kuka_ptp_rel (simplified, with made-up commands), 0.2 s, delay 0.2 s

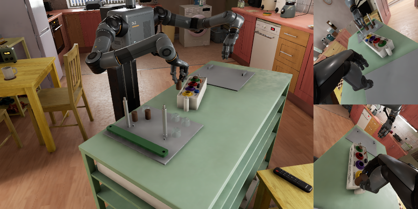R joints 33 58 -24 111 92 -78 -36, 533 -177 1033, 0 -1 -100, 18 98 -1, 22, tips 16 27 123, 25 66 125, 6 65 124, -13 42 57. L joints 42 59 -24 90 99 -85 -52, 594 265 1050, 0 0 -100, -17 98 0, 43, tips 16 -17 124, 26 -76 125, 6 -76 124, -13 -40 66. Torso joints 722. Base. Camera 1159 -1085 1512, -57 66 -49, 77 63 -5

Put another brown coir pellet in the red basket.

R: PTP_REL {A1 3.38, A2 -4.80, A3 -4.88, A4 0.60, A5 -5.03, A6 1.07, A7 5.82}
R: GRIP(7.0)
L: GRIP(43.1)
